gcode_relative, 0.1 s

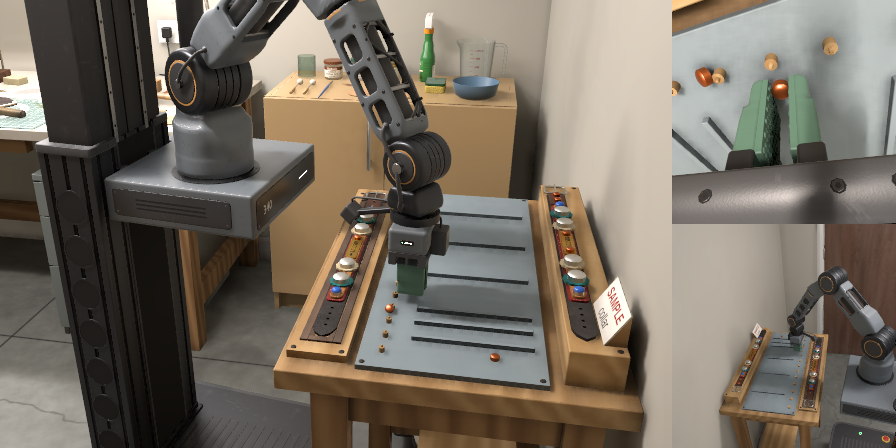R 467 -184 25, 0 0 -100, -1 100 0, 11. Base. Camera 654 -1089 528, -29 87 -41, 95 32 -1

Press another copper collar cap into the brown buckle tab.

G91 G1 X-6.9 Y15.7 Z5.2 A0.0 B0.0 C-4.0 S0.0
